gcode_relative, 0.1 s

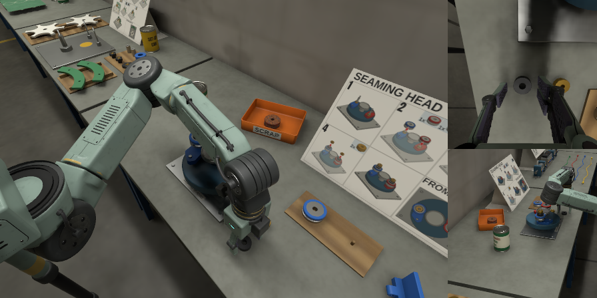R 508 -241 31, 0 0 -100, 100 -6 0, 57. Base. Camera 300 -393 596, 49 50 -72, 70 -71 -2

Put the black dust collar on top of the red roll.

G91 G1 X0.0 Y-0.4 Z-3.6 A0.0 B0.0 C0.0 S57.2
